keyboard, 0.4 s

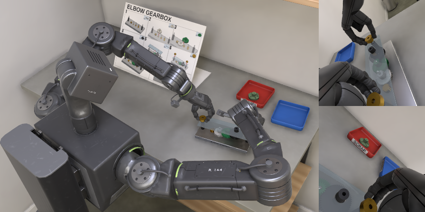R 229 987 888, -1 100 0, 60 1 80, 18, tips 11 25 104, 20 56 105, 5 56 105, -9 36 47, -18 35 43. L 75 987 966, -1 100 1, -99 -1 12, 18, tips 12 -25 104, 21 -55 105, 5 -56 105, -8 -36 47, -18 -34 43. Base. Camera 1909, -6 69 73, 100 8 0

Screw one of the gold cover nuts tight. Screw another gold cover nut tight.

R> a1 w1 e41 j1 x15 thumb 0 -1 2 L> d1 f1 e41 x15 thumb 0 2 1 middle 0 -1 1 little 0 -1 -1
